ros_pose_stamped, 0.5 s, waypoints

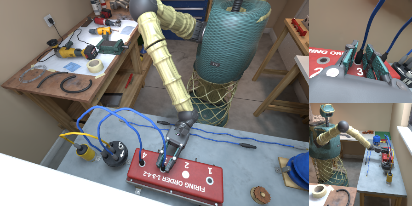R 921 18 988, 100 3 -6, 3 -100 0, 24. Base. Camera 1038 97 1536, -49 -37 -79, -52 85 -8
pose: {position: {x: 0.9207, y: 0.0185, z: 0.9878}, orientation: {x: -0.727, y: -0.010, z: -0.687, w: 0.008}}
gripper: {position: 0.0243}
base: {forward: 0.0000, left: 0.0000, turn_left: 0.000}

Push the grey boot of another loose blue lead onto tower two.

pose: {position: {x: 0.8268, y: -0.0152, z: 1.0174}, orientation: {x: -0.753, y: -0.153, z: -0.639, w: 0.036}}
base: {forward: 0.0001, left: 0.0000, turn_left: 0.000}
